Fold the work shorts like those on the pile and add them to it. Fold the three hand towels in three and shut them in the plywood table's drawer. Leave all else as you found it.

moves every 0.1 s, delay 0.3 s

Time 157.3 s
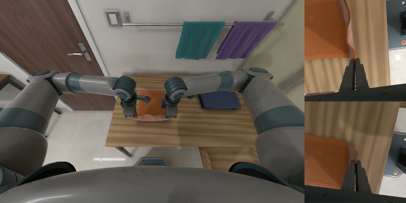C554 R522639321500600506499506400004e605574331 L474639321500600506499506400003e390575327 E500554

R500523475 L500523476498500500500
R500523476497500500500 L500523476497500500500
R500523476 L500523476
R500523477498500500500 L501523477498500500500
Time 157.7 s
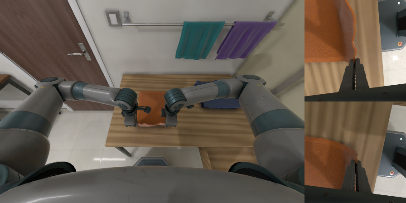C554 R522647312500600503499503400004e605582329 L474647313500600503499503400003e391583326 E500554

R500522478 L501522478
R501520479499500501500 L501520480
R501519480 L500519480
R501519481 L500519481e501513491
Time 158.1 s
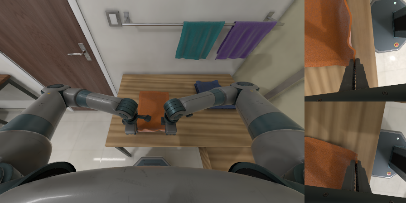C554 R522656305500600501499501400004e604589326 L474656305500600500500500400003e392591323 E500554

R500519481 L500519480
R500518482500500500510 L500518482500500500510
R500513486500500500509 L500513486
R500506491500500500513 L500506492500500500515
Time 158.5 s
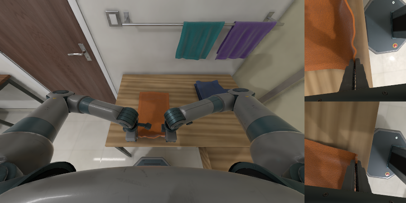C554 R523663298500600500499500400004e604596323 L475663298500600500499500400003e393597320 E500555

R500501496 L500501496
R500500497499500500525 L500499497500500500513
hold
R500498498 L500498497
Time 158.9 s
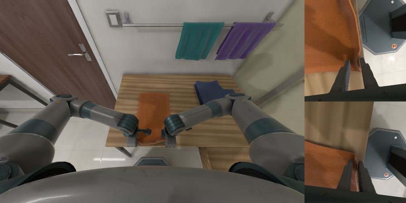C554 R523668294500600501499500400027e603601320 L475668294500600500500500400027e394602317 E500554

R500492498 L500493498499500500500
R500486499499500500500 L500487499498500500500
R500482500498500500500 L500482501498500500500
R500481503497500500510 L500481503498500500510
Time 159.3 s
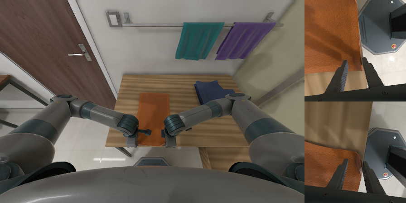C554 R523668293500600499499499400040e603601320 L475668294500600500499500400040e394602317 E500554

R501482515499500500500 L501482515
R501483528501500500510 L502483528501500500518
R502484538 L502484539502500500500
R502486542502500500500 L502486542503500500500
